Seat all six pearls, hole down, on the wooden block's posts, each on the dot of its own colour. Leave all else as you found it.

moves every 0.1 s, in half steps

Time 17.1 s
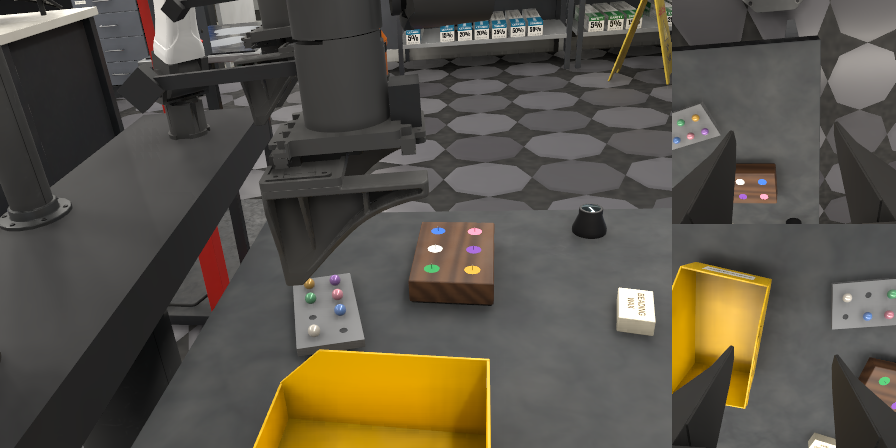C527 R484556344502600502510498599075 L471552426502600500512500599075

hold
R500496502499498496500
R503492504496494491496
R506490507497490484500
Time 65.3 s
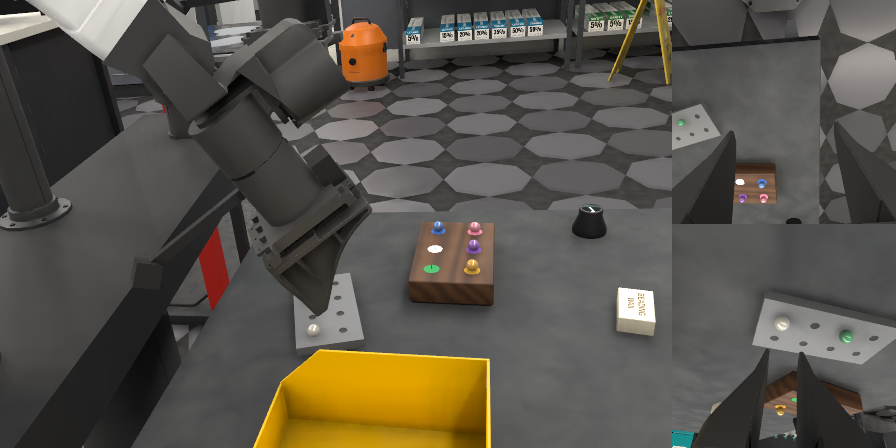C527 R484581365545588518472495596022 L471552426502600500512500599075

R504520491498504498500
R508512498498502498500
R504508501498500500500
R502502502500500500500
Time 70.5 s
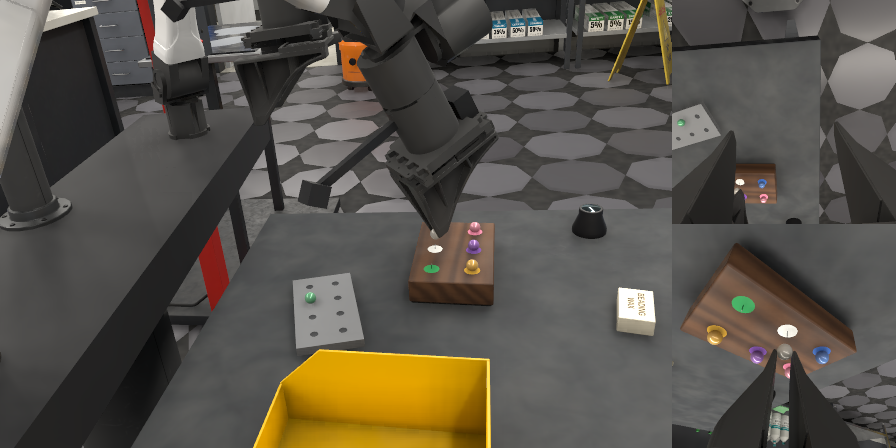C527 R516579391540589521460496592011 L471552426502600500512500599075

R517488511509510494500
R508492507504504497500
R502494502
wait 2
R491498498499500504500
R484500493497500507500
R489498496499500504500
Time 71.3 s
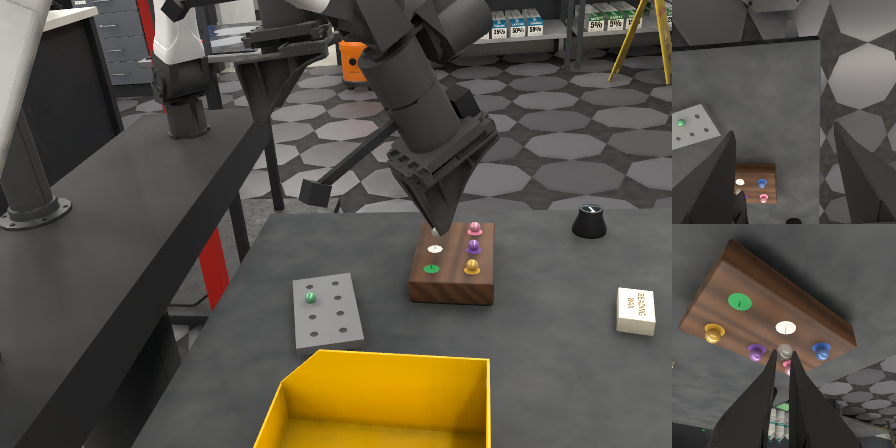C527 R517578392541589522463495593011 L471552426502600500512500599075

R498496500500500500500
R502494502
hold
R502494502
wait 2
R498514500498500502500
R494532499497500507500
R491542498496500509500
R489550496494500511500
R487554495495500513500
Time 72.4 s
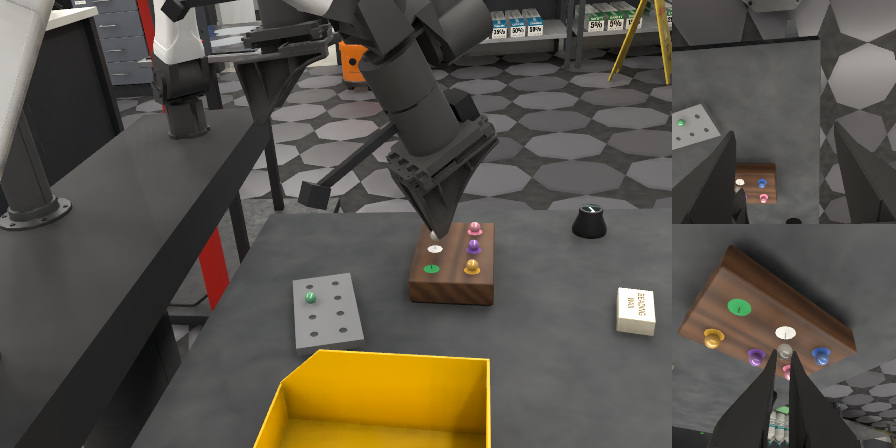C527 R516580392539590521462495593011 L471552426502600500512500599075

R487552495495500513500
R480552492495500515500
R471556490494500518500
R471554488
R471550490493500516500
R482530494496500509500
R494508499498500502500
R496504499
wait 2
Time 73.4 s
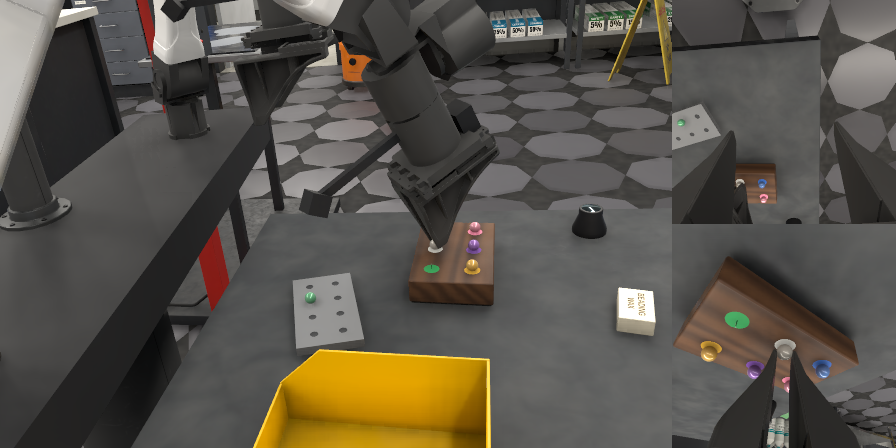C527 R516582391538590521463495593011 L471552426502600500512500599075

R496506499498500502511
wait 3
R498502498500500500500
R504478501503500495500
R509452504506500489500
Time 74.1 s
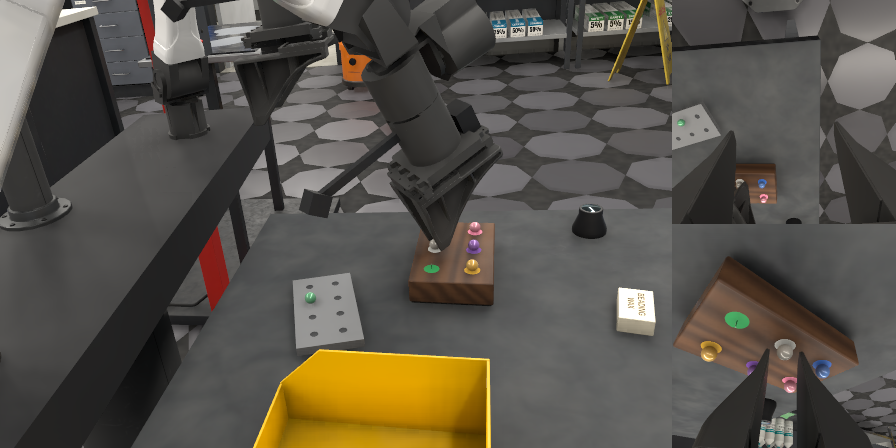C527 R516582391538590521463495593022 L471552426502600500512500599075

R495442507507496484500
R477436507508490480500
R448438495510488478500
R423448486510488478500
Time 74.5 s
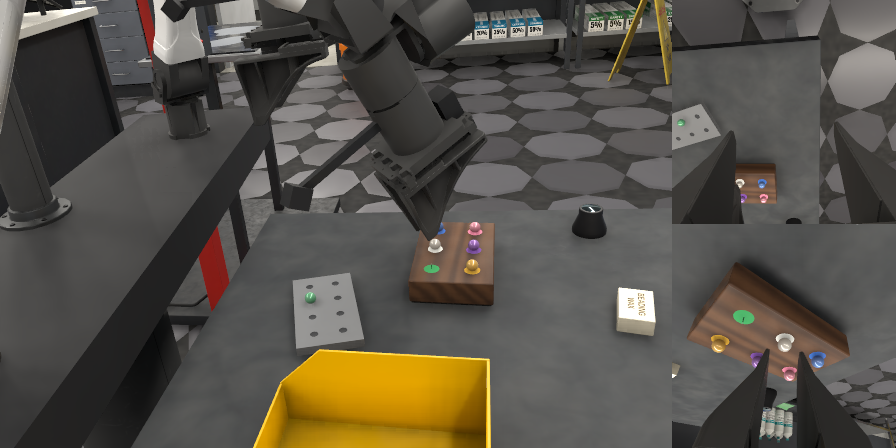C527 R511577390542588523461495592022 L471552426502600500512500599075

R401464478508486480500
R390478474508486480500
R390498472506486482500
R396516473505486487500
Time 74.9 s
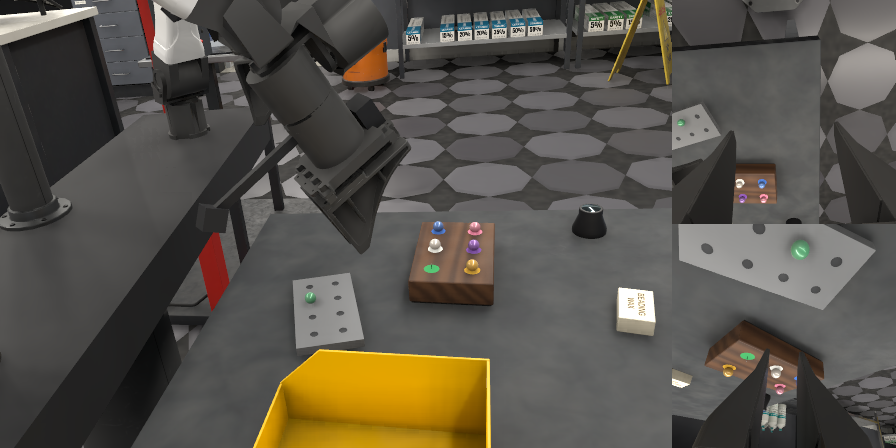C527 R494576384544586525459495591022 L471552426502600500512500599075

R416536479503488495500
R438548487500490502500
R467542497500492502500
R491526504500492500500
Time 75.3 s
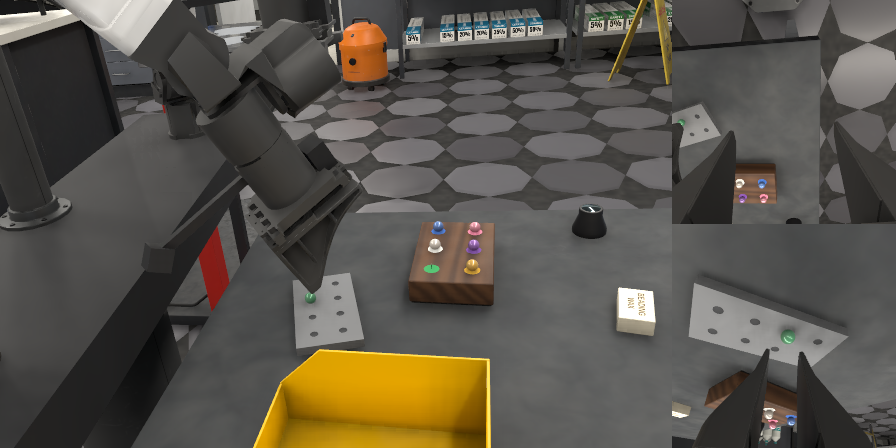C527 R481584378540589524457495590022 L471552426502600500512500599075

R506514507502496498500
R509508504500498498500
R506504501500500500500
R506500501500500498500
R506498501
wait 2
R509502504502502498500
R511508506504504499500
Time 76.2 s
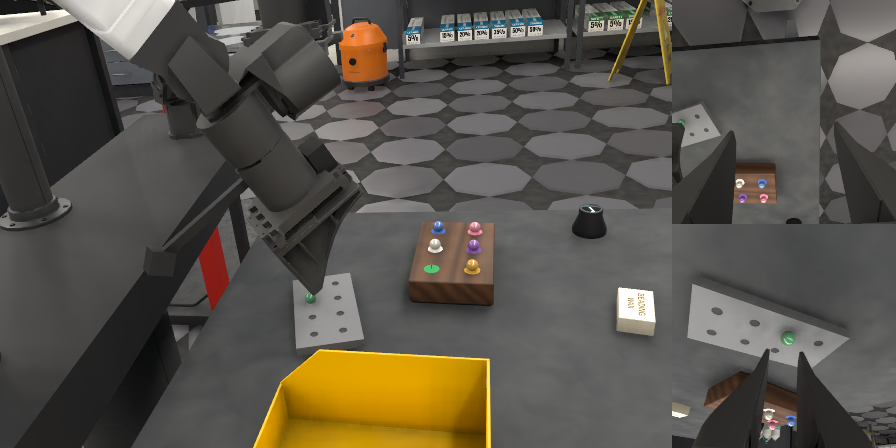C527 R481584378541588524457496590022 L471552426502600500512500599075

R512514508504506499500
R512518508504508501500
R510522508
R510520508504510501500
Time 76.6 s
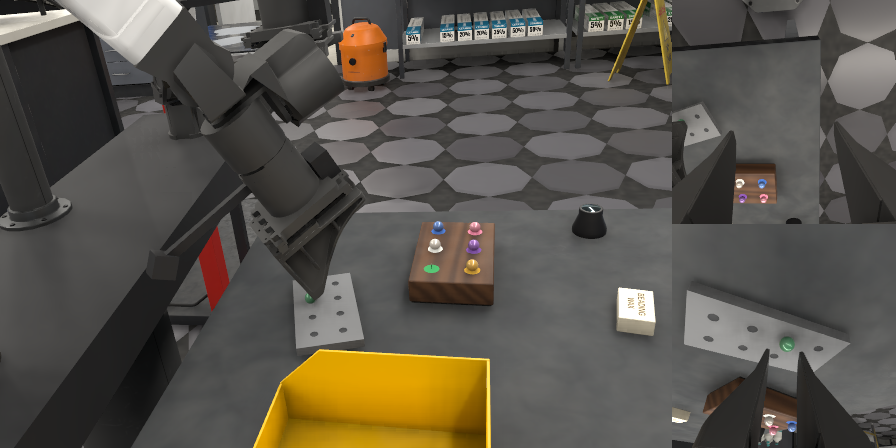C527 R482586378540589523458495591022 L471552426502600500512500599075

R510518508504508501500
R510516508504508501500
hold
R508508507
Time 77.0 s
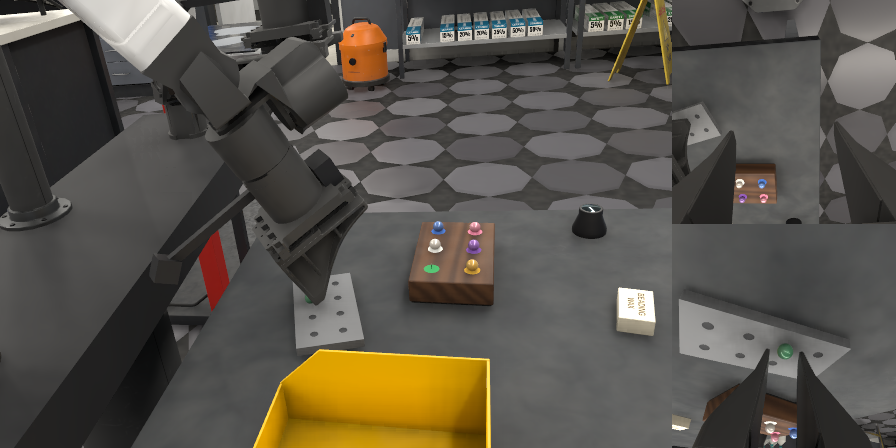C527 R482588379539589523460494592022 L471552426502600500512500599075

R507502505
R507500505
R507498505502502498500
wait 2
R507498503502502498487
hold
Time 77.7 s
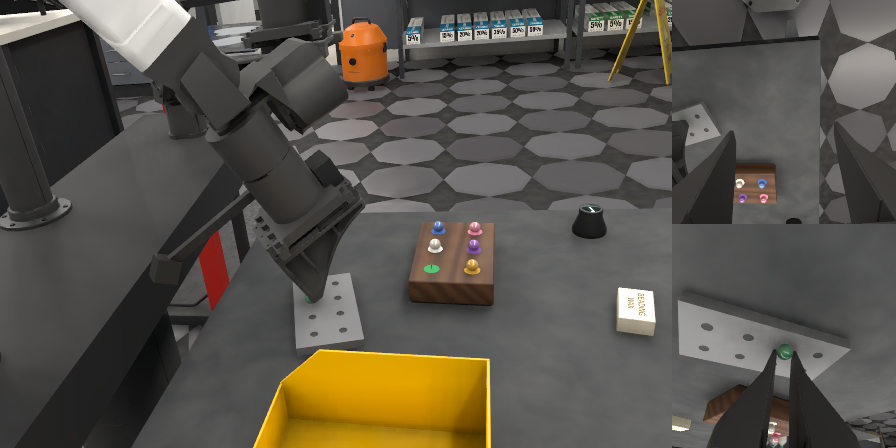C527 R482588379539589523461494592011 L471552426502600500512500599075

hold
R507500503502502498497
R511484506505502493497
R521456510507500484497
R535432513510500479497
R557412517512500477500
R575418517509500484500
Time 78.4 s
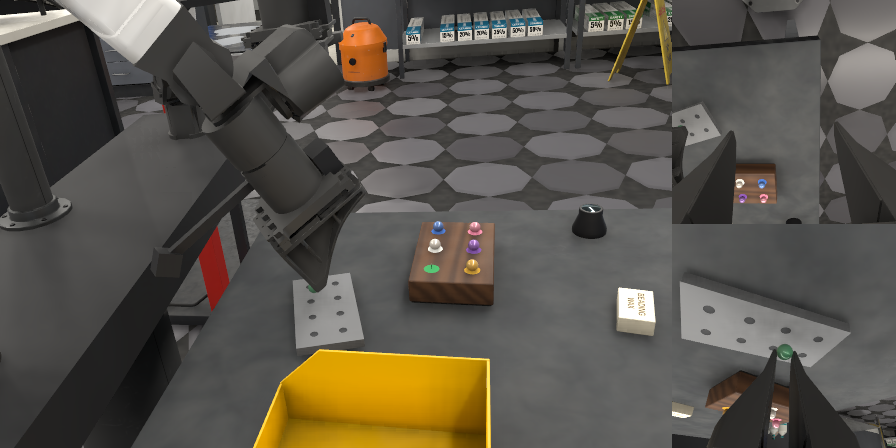C527 R484583380544586525461494592011 L471552426502600500512500599075

R595438515503502495500
R604462509499504504500
R602496501495504515500
R586522492493504524500
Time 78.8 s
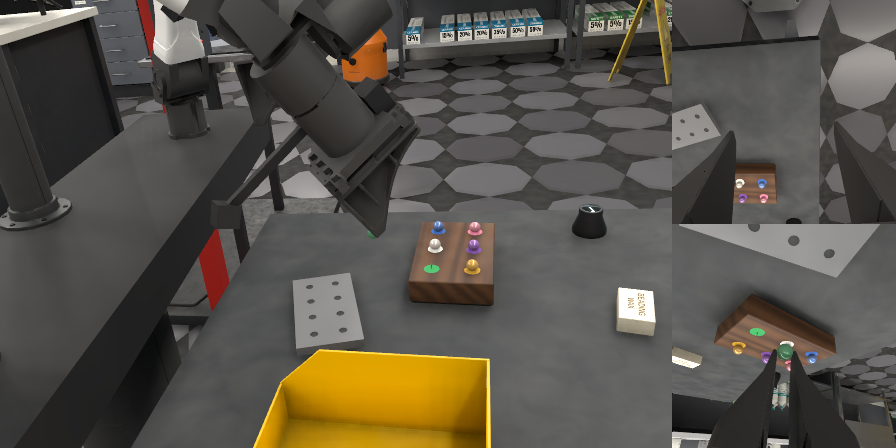C527 R502573383551582526463494593011 L471552426502600500512500599075

R573532487494502528500
R556532484493502526500
R538532486495500524500
R512534487
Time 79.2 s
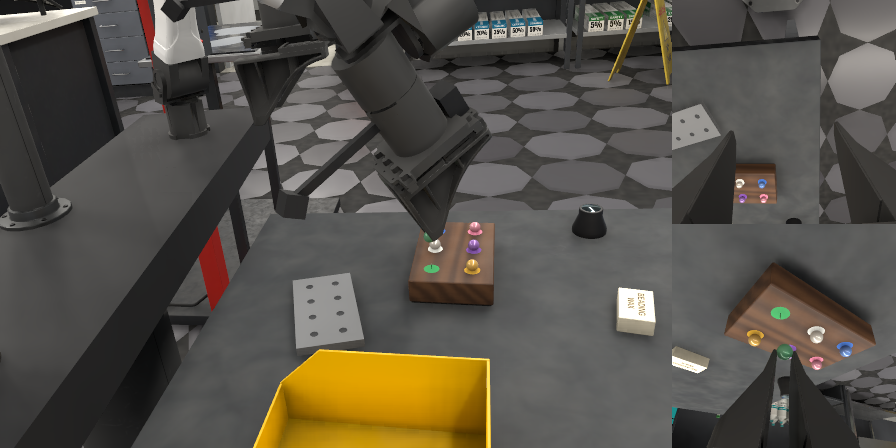C527 R515575382546586522467493594011 L471552426502600500512500599075

R490538490496498521500
R480536492
R485530497497498513500
R494518501499500506500
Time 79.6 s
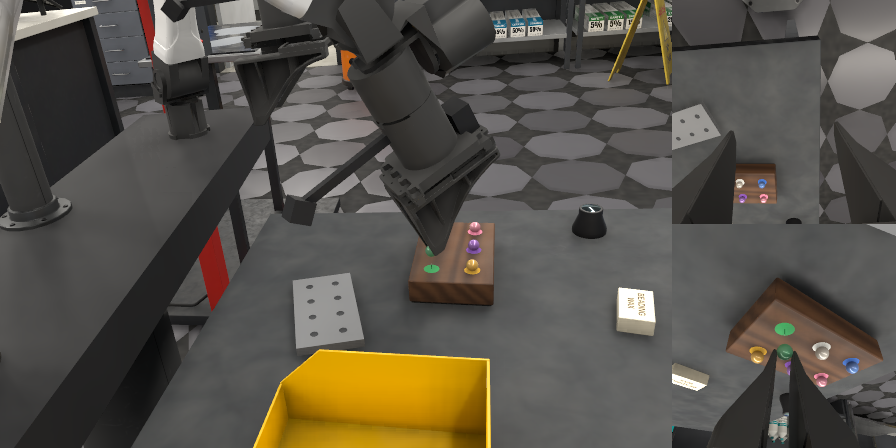C527 R514579381540589521467493594011 L471552426502600500512500599075

R502506502500500502500
R504500501500500500500
R504500501
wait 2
R517492505500496492500
R526486505501494487500
R519488504500496490500
R511492502501498494500
R506492501502500498500
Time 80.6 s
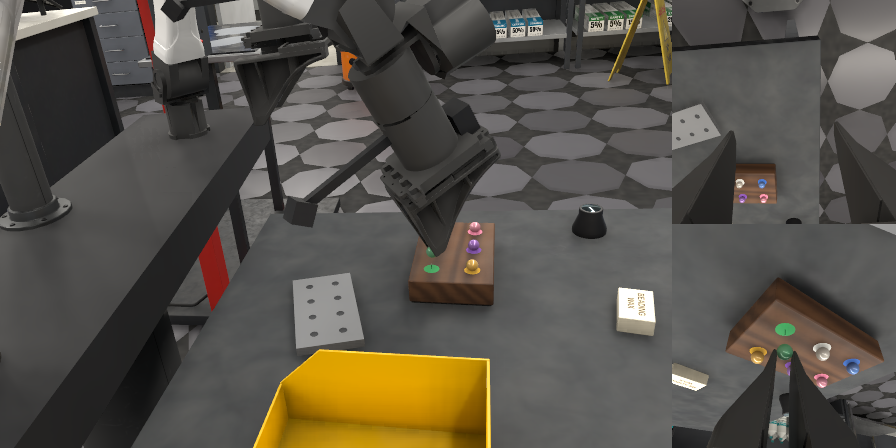C527 R514579381541589521467493594011 L471552426502600500512500599075

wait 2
R500512498498500502500
R493528497497500507500
R491540496496500509500
R489548496496500511500
R487552495497500513500
R487548495497500513500
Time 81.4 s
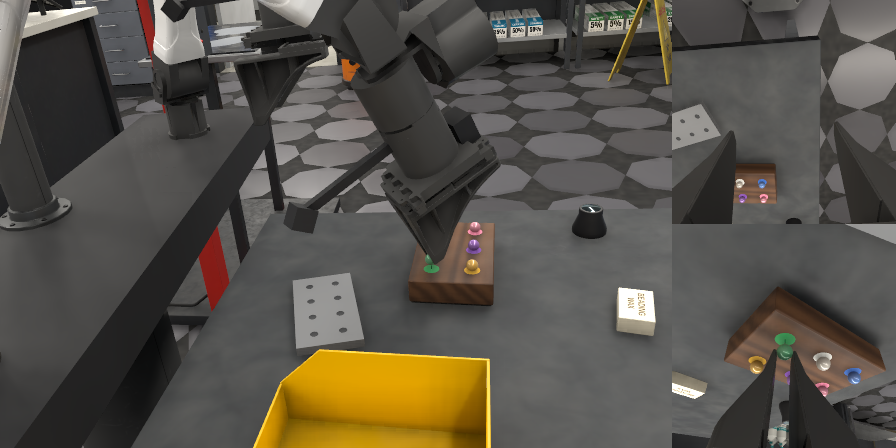C527 R514581381539590520467493594011 L471552426502600500512500599075

R480548492495500515500
R472552492495500517500
R469548490
R472544492
R483526495498500509500
R494508499499500504500
R496504499498500502500
R496504499
R496504499
hold
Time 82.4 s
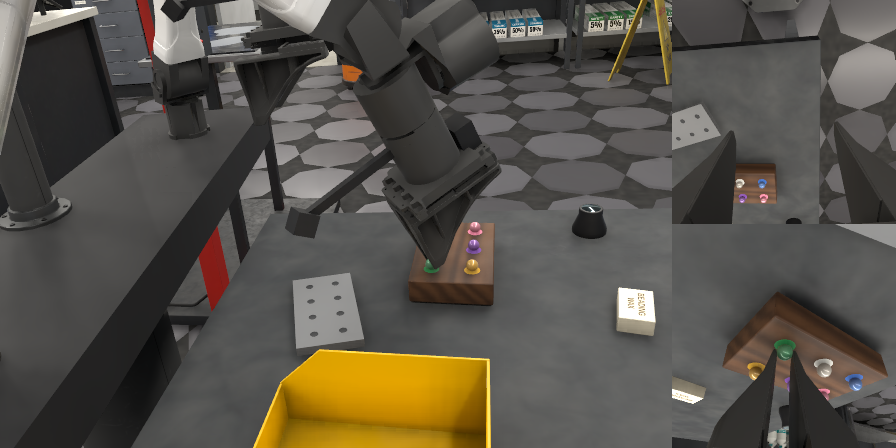C527 R514582381539590520467493594011 L471552426502600500512500599075

R496504499498500502514
hold
hold
hold
